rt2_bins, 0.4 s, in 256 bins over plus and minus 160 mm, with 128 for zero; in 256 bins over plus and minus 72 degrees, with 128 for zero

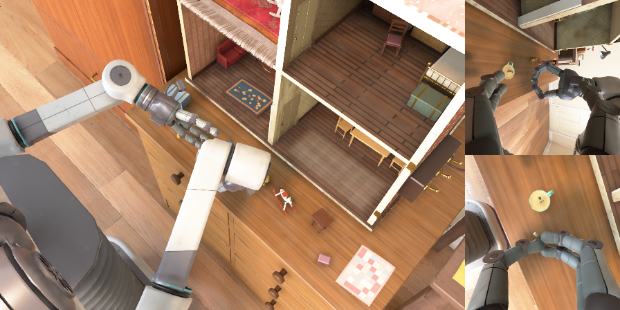R 505 -130 30, 18 31 -93, 95 -31 8, 0, tips 0 -6 129, 12 6 130, -12 5 130. L 507 -27 118, 31 -85 -42, -6 -46 89, 118, tips 0 68 145, 12 -67 147, -12 -67 147. Camera 176 -462 948, 35 37 -86, 71 -70 -1

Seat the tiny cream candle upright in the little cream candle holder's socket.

0 129 130 134 122 94 182 255 128 128 128 128 128 128 128 128 128 140 107 114 129 129 129 17 128 128 128 128 128 128 128 128 128
